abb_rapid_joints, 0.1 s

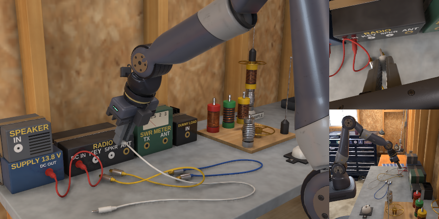R joints 9 23 94 -2 35 4, 557 -83 960, 46 -10 -88, -21 -98 0, 11. Torso joints 433. Camera 42 581 1256, 49 -83 -26, -86 -51 0
MoveAbsJ [8.9,22.7,94.3,-2.3,34.9,4.5], vmax, fine, tool0;
g_MoveTo 10.5;
Set_torso [433.4];

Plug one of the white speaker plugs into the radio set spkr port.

MoveAbsJ [8.9,24.3,91.3,-8.0,36.1,15.2], vmax, fine, tool0;
g_MoveTo 0.0;
